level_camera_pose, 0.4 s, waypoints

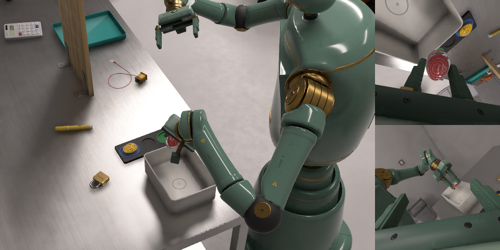R 0 1028 1415, 3 7 -100, -92 38 0, 110. L -1 1189 1140, -24 81 53, -81 -47 36, 40. Camera 1340, 2 70 71, 100 -3 0
R500757604503507400408538500110 L500797535476581553419453536040

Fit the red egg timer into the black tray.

L496801558482592534441462571030
